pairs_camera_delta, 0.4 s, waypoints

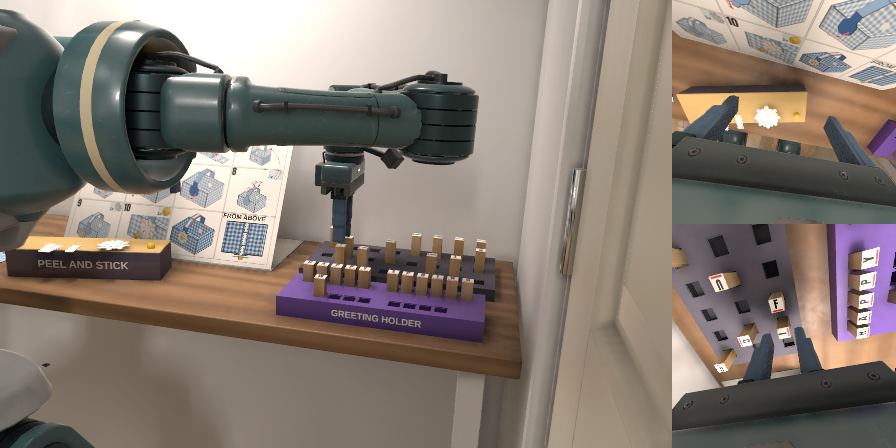R 10 13 993, -3 96 26, -25 25 -94, 28. L -327 -69 1005, -3 97 25, 97 9 -22, 110. Base. Camera 353, 3 -97 -26

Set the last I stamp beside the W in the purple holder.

R: position x=-1 y=+23 z=+7 rotation rx=+0.3 ry=+0.0 rz=+0.0 | L: position x=+0 y=+0 z=+0 | base forward=+0 left=+0 turn_left=+0.0
